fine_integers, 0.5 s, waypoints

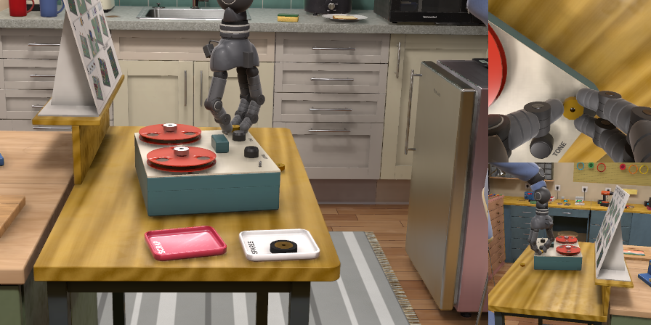R 678 -162 102, -1 0 -100, -60 -80 0, 12, tips 0 -18 176, 15 17 178, -15 16 178. Base. Camera 355 1443 512, 18 -94 -29, -98 -19 2
67830,-16171,10235,29801,-9860,-74,1180,0,-1797,17595,1517,1661,17802,-1517,1607,17769,0,0,0

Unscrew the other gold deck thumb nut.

67516,-16129,10242,30822,5890,-95,0,0,-1181,17349,1517,1088,17613,-1517,1170,17611,2,3,2
